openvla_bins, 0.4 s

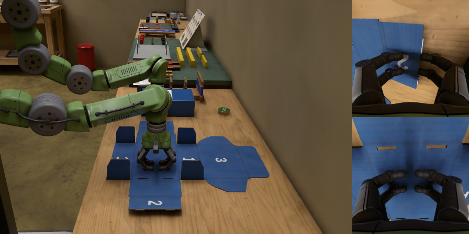R -64 173 1063, -2 90 42, -100 0 -5, 15, tips 18 -15 129, 18 16 128, -18 16 129, -18 -15 129. L -82 38 1339, -3 97 22, -6 -22 97, 28, tips 18 23 131, 18 -22 130, -18 -22 130, -18 23 130. Base. Camera 603, 4 -91 -42

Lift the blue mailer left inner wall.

128 129 128 128 128 128 13 128 132 126 128 122 125 128 122 125 128 135 124 130 121 107 128 128 128 56 128 128 128 128 128 128 128 128 129 128 128 128 128 128 128
